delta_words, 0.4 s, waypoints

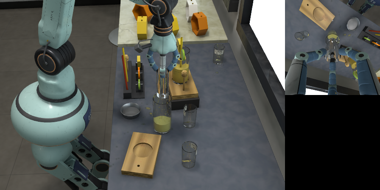R 44 713 1011, -1 100 1, 6 -1 100, 37, tips 0 -26 146, 23 13 146, -23 13 146. Base. Camera 997, -2 63 78, 100 4 0

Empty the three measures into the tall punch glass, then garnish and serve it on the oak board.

R left 3 down 50 tipaway 0 close 15t500517493i479488489m520489490 B500500500
